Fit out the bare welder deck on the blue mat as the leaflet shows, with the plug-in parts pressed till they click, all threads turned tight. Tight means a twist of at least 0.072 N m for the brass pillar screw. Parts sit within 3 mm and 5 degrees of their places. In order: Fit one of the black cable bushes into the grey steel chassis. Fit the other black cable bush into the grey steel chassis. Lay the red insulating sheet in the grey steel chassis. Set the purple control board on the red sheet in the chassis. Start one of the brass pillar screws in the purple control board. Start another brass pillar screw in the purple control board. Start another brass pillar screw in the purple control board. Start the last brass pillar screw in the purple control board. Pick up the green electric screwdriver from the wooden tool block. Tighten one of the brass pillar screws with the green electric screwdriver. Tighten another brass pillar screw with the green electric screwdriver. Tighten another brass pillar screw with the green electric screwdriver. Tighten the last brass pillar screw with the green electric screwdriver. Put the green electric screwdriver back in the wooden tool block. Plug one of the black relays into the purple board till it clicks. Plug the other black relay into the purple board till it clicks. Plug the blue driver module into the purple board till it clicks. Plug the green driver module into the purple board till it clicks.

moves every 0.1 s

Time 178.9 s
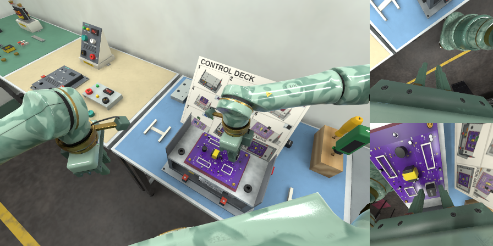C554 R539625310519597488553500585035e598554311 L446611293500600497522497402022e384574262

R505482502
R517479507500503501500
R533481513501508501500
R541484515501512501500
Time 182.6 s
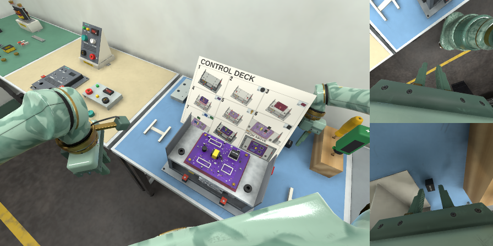C554 R607656339478593469581499442035e611563297 L446611293500600497522497402022e384574262

R499513500500501500500
R500507500
hold
hold
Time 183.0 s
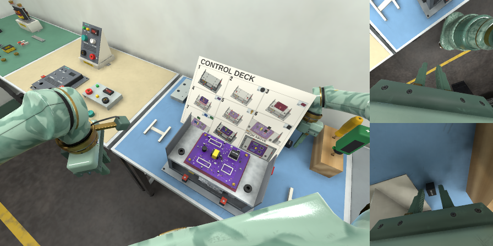C554 R607658339478593469581500441035e609566298 L446611293500600497522497402022e384574262

R500500499500500500464
hold
hold
hold
R500497500
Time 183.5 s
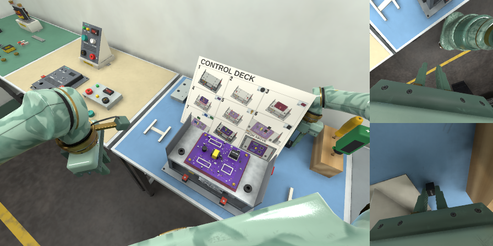C554 R607659339478592469581500441019e609566298 L446611293500600497522497402022e384574262

R500487500
R502474500501500500500
R511463498501497500500
R521457495501494500500
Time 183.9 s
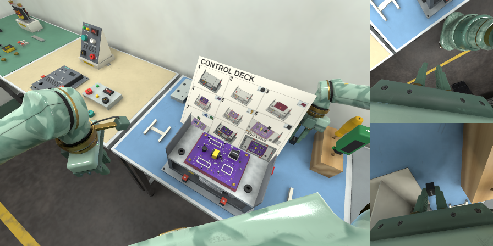C554 R609649339479593470582500443019e615559294 L446611293500600497522497402022e384574262

R524454494502489500500
R522453494503484500500
R519451493503481499500
R513450492503481499500
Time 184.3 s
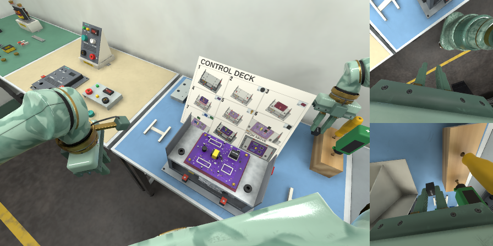C554 R619628336486595471592502462019e624547285 L446611293500600497522497402022e384574262

R503451491502481499500
R491454489502481500500
R475463488501481500500
R462474487501481499500
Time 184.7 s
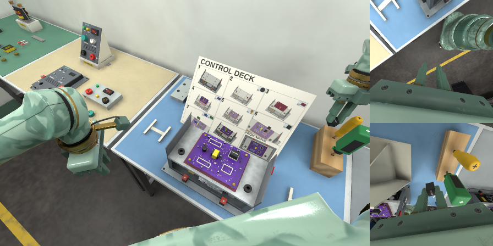C554 R615609331496596473599502490019e629541276 L446611293500600497522497402022e384574262

R454485487501481499500
R451493487500481499500
R450499487500481500500
R450504487500481500500
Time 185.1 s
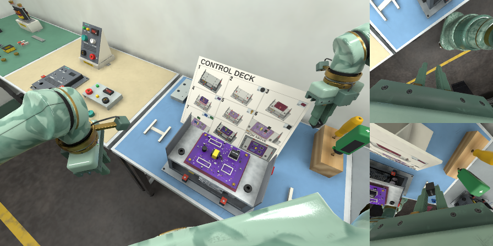C554 R595605325506596474598499518019e628541278 L446611293500600497522497402022e384574262

R450506486499481499500
R450508485498481499500e485501528
R451509484498481499500
R452509484498481499500
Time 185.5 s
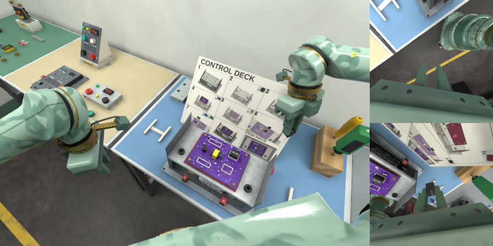C554 R574608319516596476589497546019e622542289 L446611293500600497522497402022e384573262

R452511482498481499500
R452511481498481499500
R454511480497482499500
R455511479496482499500
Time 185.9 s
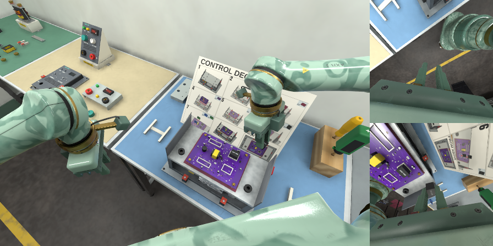C554 R554613311525594479572496569019e608546304 L446611293500600497522497402022e384573262

R456511477496482499500
R457511476496483499500
R463509477497489500500
R469508480499495500500
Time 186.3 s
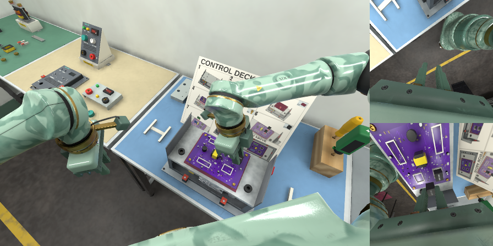C554 R536618301532592480554499584019e589552316 L446611293500600497522497402022e385573262

R481510487
R493512495
R499508499
hold
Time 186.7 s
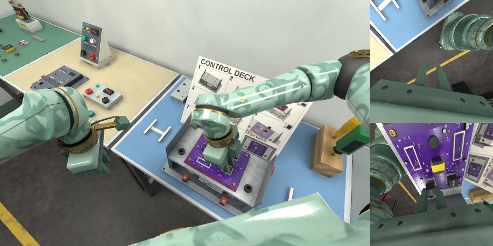C554 R531622298533592480553499585019e583556318 L446611293500600497522497402022e384573262

hold
hold
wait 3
R502501500
R503503500499500500500
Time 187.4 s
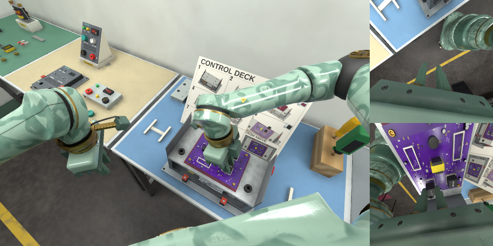C554 R532623298533593480553499585019e583556317 L446611293500600497522497402022e385573262

R502503500
R501503500
R500503499
R500503499
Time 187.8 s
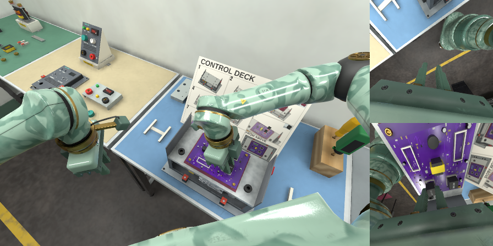C554 R532624298533592480553500585019e584557317 L446611293500600497522497402022e384573262

R500503499
R500504500
hold
hold
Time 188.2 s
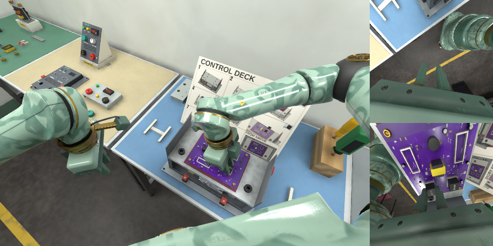C554 R532625298533592480553500585019e584557317 L446611293500600497522497402022e384573262

hold
R501503499
R501507499
R501509499
R501511499
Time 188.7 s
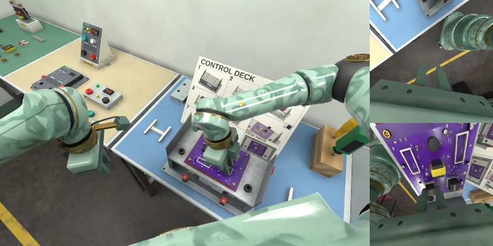C554 R532626299533592480553499585019e583558317 L446611293500600497522497402022e385574262

R501511499
hold
R501506499
R501502499
hold
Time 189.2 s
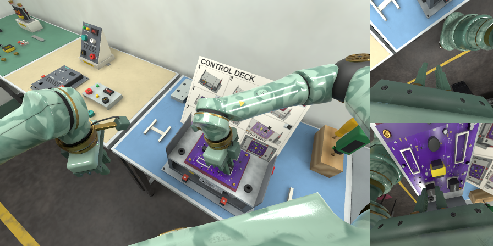C554 R532625298533592480553500585019e583557317 L446611293500600497522497402022e385573262

R501501499
hold
hold
R500500500
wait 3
R500500500500500500517
hold
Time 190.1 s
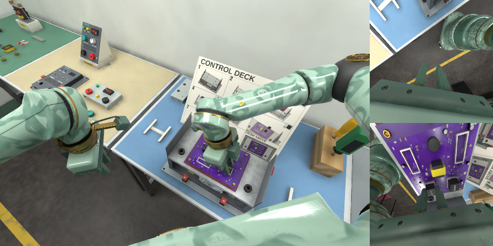C554 R532626298533592480553499585033e583558317 L446611293500600497522497402022e384573262

hold
hold
R500496499
R501488499
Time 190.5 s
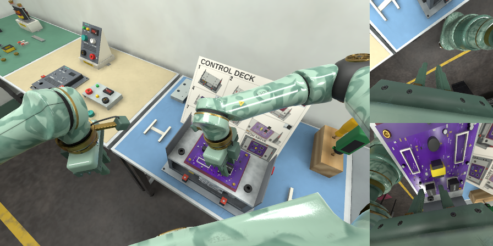C554 R532625298533592480553500585036e583557317 L446611293500600497522497402022e384573262

R501480499
R500474499
R500473499
R500476500
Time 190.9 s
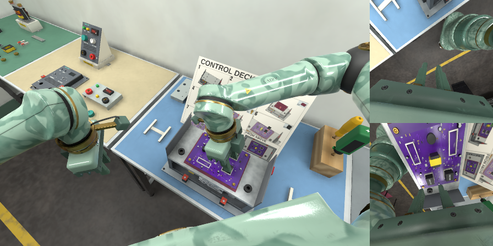C554 R532615298533592480553499585036e584551318 L446611293500600497522497402022e384573262

R500483500500500500500
hold
R500498500
hold
hold
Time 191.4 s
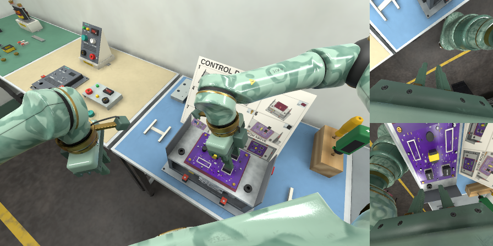C554 R532610298533592480553499585036e585549318 L446611293500600497522497402022e384573262

hold
hold
hold
R500501500
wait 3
B499501498
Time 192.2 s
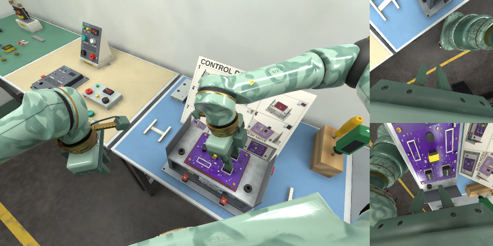C554 R532611298533592480553499585036e585549318 L446611293500600497522497402022e384573262

B496504489
R500499499 B491510475
B485517461
B480522449
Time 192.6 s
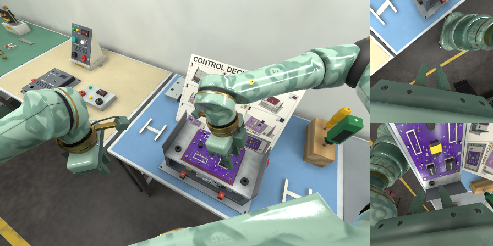C554 R532611298533592480553500585036e584549318 L446611293500600497522497402022e384573261

B477526439
B475529432
B474531428
B474531428
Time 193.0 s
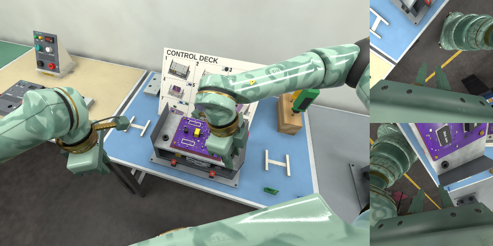C554 R532611298533592480553500585036e584549318 L446611293500600497522497402022e384573262

B474530431
B476526437
B480523445
B484518457
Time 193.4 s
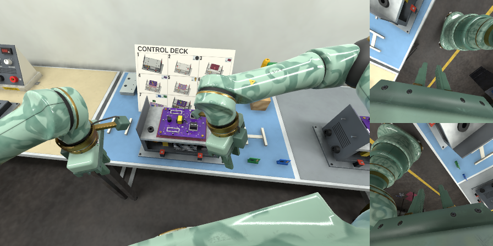C554 R532611298533592480553499585036e584549319 L446611293500600497522497402022e384573263

B489513470
B494506484
hold
hold
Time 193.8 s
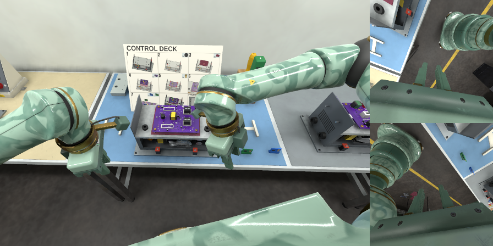C554 R532611298533592480553499585036e585549319 L446611293500600497522497402022e385573262

hold
hold
hold
hold
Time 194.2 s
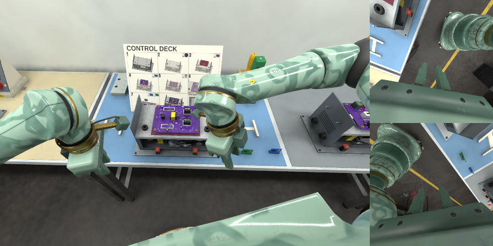C554 R532611298533592480553499585036e585549318 L446611293500600497522497402022e385573262

hold
R509505504500499501490
R519510509500498502500
R529515514501495504500
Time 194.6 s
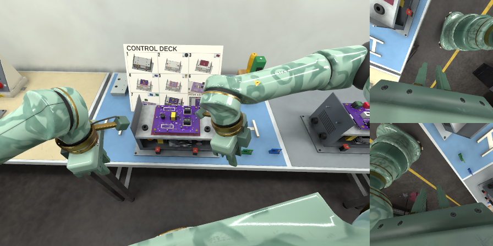C554 R536613300532593480552500585026e589549316 L446611293500600497522497402022e385573262

R535518518501492506500
R539520521501491508500
R540520521502490508500
R541520521502490508500
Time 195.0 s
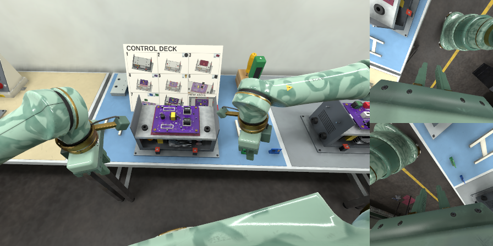C554 R552622309523596485540504591026e607548305 L446611293500600497522497402022e384574262

R541519521502490508500
R541520521503489508500
R540520520503489507500
R539521520503490507500
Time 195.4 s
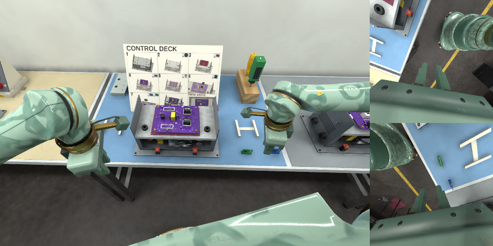C554 R569631318512599492525505597026e620547291 L446611293500600497522497402022e384574262

R539523520504490507500
R537525518504490507500
R533525516503490506500
R528522514503493504500
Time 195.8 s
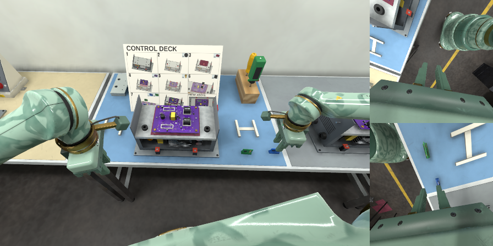C554 R585641326503600498510502600026e625548283 L446611293500600497522497402022e384573262

R522519511502496503500
R513516506
R504514502
R500508500
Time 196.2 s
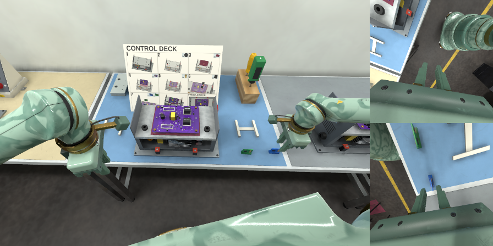C554 R591649329500600499506501600026e624550284 L446611293500600497522497402022e384573262

hold
hold
hold
hold
R498510500
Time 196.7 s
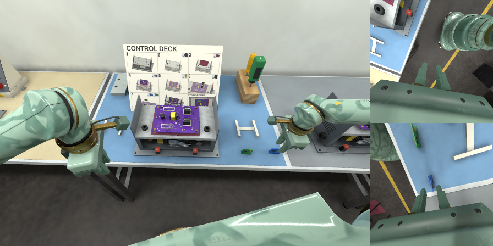C554 R591650329500600500506500600026e624550284 L446611293500600497522497402022e384573262

R496521500501500500500
R497522500
R499516500
R501509499
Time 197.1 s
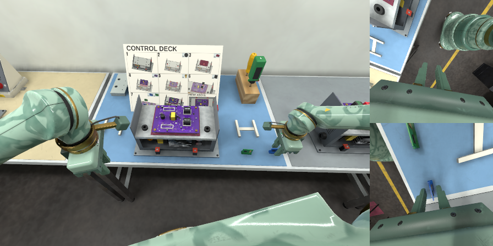C554 R590658329500600500506500600026e621554287 L446611293500600497522497402022e384573262

hold
R500500500
hold
R500499500500500500474
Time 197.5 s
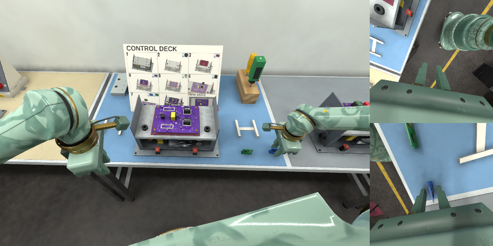C554 R590659330500600500507500600025e621554287 L446611293500600497522497402022e384573262

hold
hold
hold
R500498500
R500488500
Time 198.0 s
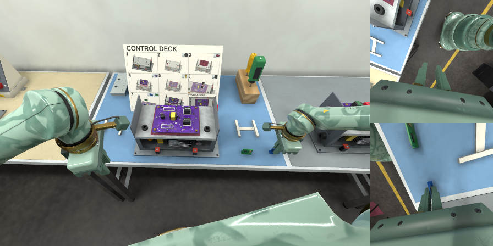C554 R590659330500600500507500600005e621554287 L446611293500600497522497402022e384573262

R498475500
R486466500
R474461501
R466459502
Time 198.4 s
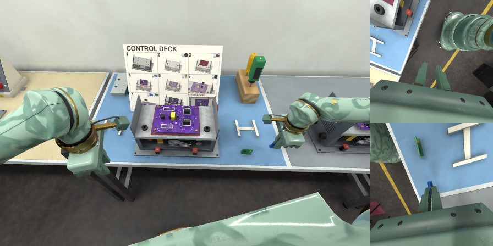C554 R584645330500600501506499600005e624549285 L446611293500600497522497402022e384573262

R463459502e496490509
R461461502e493489514
R460462503e490492517
R458464503
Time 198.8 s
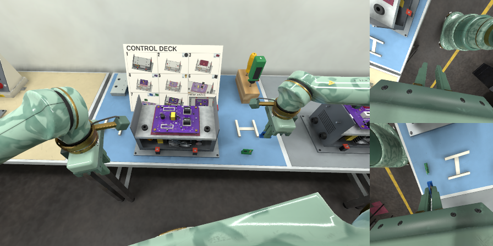C554 R568628331500600501506499600005e621545290 L446611293500600497522497402022e384573262

R456466503
R454468503500499501500
R453471504
R451476504
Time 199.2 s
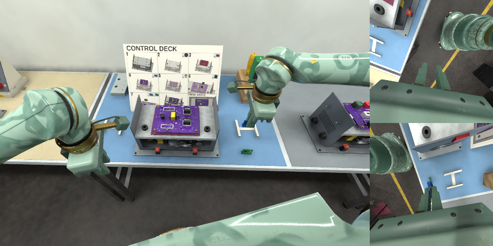C554 R549614332500600500505500600005e612543301 L446611293500600497522497402022e384573262

R449480504
R447485504
R446489505
R446496505
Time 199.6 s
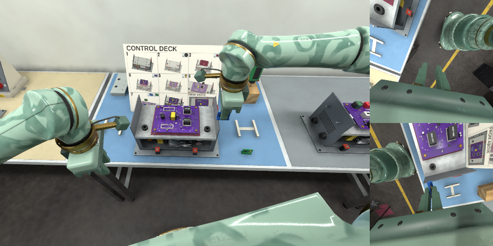C554 R526607334501600500505500600005e595542314 L446611293500600497522497402022e384573262

R446501505501499501500
R447507505
R448512505
R450517506
